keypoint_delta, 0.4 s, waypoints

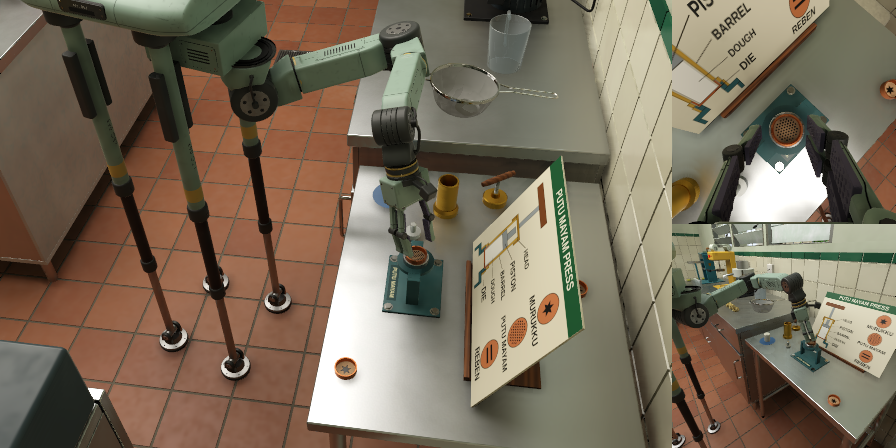R 133 995 953, 20 93 -30, -82 -1 -57, 54. Base. Camera 1131, -2 70 71, 100 3 0

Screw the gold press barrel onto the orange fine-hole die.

R543478570456520564510500492 B500500500
